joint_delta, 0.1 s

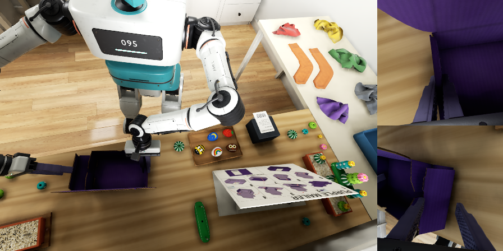R joints 64 54 -73 72 116 -77 3, 501 -261 67, -7 61 -79, 8 -79 -61, 60. L joints 98 13 -125 108 -120 63 -66, 467 55 31, 42 4 -91, 10 -99 0, 10. Torso joints 317. Base. Camera 589 163 819, -41 8 -91, -5 99 11

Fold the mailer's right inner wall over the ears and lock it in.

R514498481523447510537462 L499499500498501500499499 B500500500
